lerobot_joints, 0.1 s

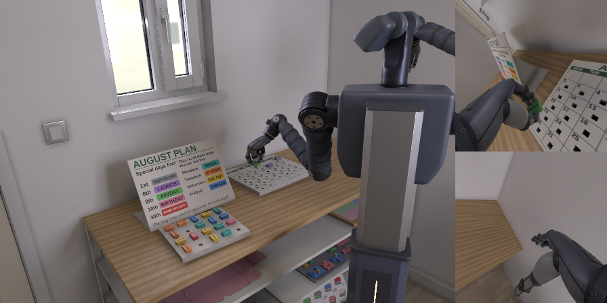R joints 108 18 -72 77 -110 97 -126, 614 -54 517, 0 0 -100, 100 0 0, 96, tips 15 -12 123, 21 106 124, 4 106 125, -13 107 122, -28 104 102. L joints 28 -1 44 103 -63 -102 55, 358 550 138, -5 5 -100, 54 -84 -7, 17, tips 15 -30 124, 23 -63 125, 6 -62 125, -10 -43 56, -22 -42 51. Torso joints 765. Base. Camera -1073 45 745, 86 39 -34, 39 -92 -6
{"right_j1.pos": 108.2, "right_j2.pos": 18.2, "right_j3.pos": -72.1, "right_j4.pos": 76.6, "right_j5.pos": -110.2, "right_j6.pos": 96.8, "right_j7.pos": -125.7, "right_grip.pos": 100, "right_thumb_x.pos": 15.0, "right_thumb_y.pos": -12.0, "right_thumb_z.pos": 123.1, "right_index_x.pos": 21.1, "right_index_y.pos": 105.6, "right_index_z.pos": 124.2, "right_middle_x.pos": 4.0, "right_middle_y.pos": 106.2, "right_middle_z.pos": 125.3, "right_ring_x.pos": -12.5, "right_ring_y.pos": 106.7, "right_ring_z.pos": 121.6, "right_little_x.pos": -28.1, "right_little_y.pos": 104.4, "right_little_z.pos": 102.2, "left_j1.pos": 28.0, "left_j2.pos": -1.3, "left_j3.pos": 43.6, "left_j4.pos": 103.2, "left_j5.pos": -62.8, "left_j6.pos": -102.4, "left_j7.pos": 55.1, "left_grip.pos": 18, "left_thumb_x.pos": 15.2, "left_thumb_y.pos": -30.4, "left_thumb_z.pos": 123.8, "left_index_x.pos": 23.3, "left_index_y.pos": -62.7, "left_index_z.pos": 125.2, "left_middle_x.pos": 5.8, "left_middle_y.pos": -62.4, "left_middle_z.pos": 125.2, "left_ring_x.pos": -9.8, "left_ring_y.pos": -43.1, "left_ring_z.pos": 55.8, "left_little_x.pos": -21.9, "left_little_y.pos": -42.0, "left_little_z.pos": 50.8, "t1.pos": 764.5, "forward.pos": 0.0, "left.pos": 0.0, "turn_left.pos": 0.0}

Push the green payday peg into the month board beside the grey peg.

{"right_j1.pos": 108.2, "right_j2.pos": 18.2, "right_j3.pos": -72.1, "right_j4.pos": 76.6, "right_j5.pos": -110.2, "right_j6.pos": 96.9, "right_j7.pos": -125.6, "right_grip.pos": 100, "right_thumb_x.pos": 14.9, "right_thumb_y.pos": -11.9, "right_thumb_z.pos": 123.1, "right_index_x.pos": 21.1, "right_index_y.pos": 105.6, "right_index_z.pos": 124.3, "right_middle_x.pos": 3.9, "right_middle_y.pos": 106.2, "right_middle_z.pos": 125.3, "right_ring_x.pos": -12.6, "right_ring_y.pos": 106.7, "right_ring_z.pos": 121.6, "right_little_x.pos": -28.2, "right_little_y.pos": 104.3, "right_little_z.pos": 102.2, "left_j1.pos": 29.4, "left_j2.pos": -1.1, "left_j3.pos": 39.9, "left_j4.pos": 98.4, "left_j5.pos": -58.9, "left_j6.pos": -97.2, "left_j7.pos": 52.4, "left_grip.pos": 2, "left_thumb_x.pos": 16.2, "left_thumb_y.pos": -44.6, "left_thumb_z.pos": 119.6, "left_index_x.pos": 22.4, "left_index_y.pos": -55.6, "left_index_z.pos": 123.1, "left_middle_x.pos": 5.4, "left_middle_y.pos": -55.6, "left_middle_z.pos": 122.8, "left_ring_x.pos": -9.9, "left_ring_y.pos": -43.3, "left_ring_z.pos": 55.7, "left_little_x.pos": -21.6, "left_little_y.pos": -42.0, "left_little_z.pos": 50.8, "t1.pos": 764.8, "forward.pos": 0.0, "left.pos": 0.0, "turn_left.pos": 0.0}
